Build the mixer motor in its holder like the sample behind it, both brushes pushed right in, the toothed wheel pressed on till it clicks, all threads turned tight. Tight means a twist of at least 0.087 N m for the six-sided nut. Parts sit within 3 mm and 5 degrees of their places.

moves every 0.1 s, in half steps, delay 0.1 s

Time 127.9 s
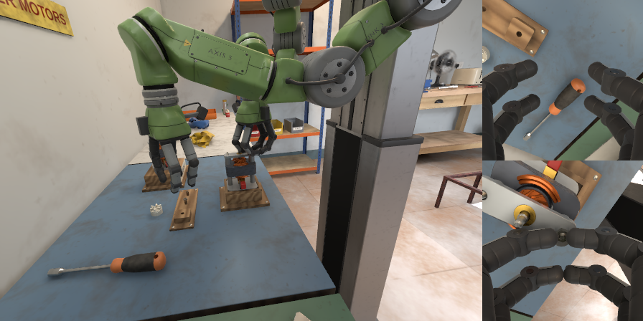C521 R508551393500600500581500559007t519489630i518511630m482508629r482493630e541511459 L464547352500600500562500422045t518530646i518469647m482470646r482530647e539502354

R511500509500414500500t500495500i500504500m500504500r500496500
R513498515500388500500t500497500
R510500519500382500500t500498500r500497500
R504500518500382500500m500502500r500496500
R500498518498382500500m500502501
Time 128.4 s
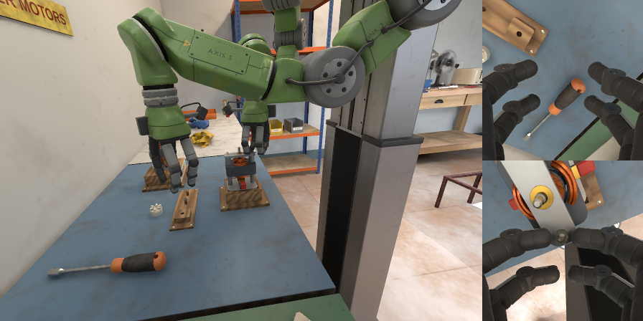C521 R510552396500600500509500600015t519484630i518515630m482513629r482488630e543506464 L464547352500600500562500422045t518530646i518469647m482470646r482530647e539502354

R496500518500382500500m500502501r500497501
R492500517500384500500t500503500i500499500m500500501r500501501
R491500513500392500500t500506500i500495500m500496501r500504501
R491498509500406500500
R494498503500438500500t500499500i500498500m500499500r500501500
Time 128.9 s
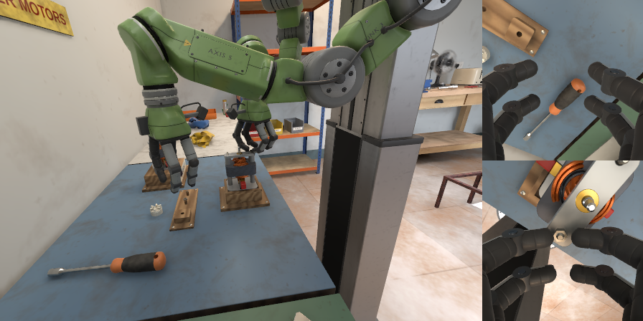C521 R508552400500600500418500557009t519488631i518513630m482512631r482488631e545500466 L464547352500600500562500422045t518530646i518469647m482470646r482530647e539502354

Rt500501498i500497498m500497497r500503497
Rm500497497r500503497
Rt500504498i500495497m500495497r500506497
Ri500497498m500497499r500503499
R502500500500502500500t500503500i500497499r500502500
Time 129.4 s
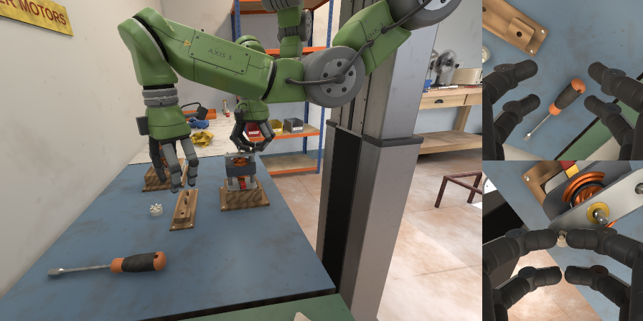C521 R507551401500600500409500541006t519489629i518511629m482508628r482493628e545500466 L464547352500600500562500422045t518530646i518469647m482470646r482530647e539502354

R506500499500538500500i500496499m500498500r500502500
R513500493500586500500t500504499i500494498m500497499r500503499
R513502489500612500500m500496499r500504499
R511502487500618500500t500505498i500493497
R507502485500618500500t500506498i500492496m500495498r500505498
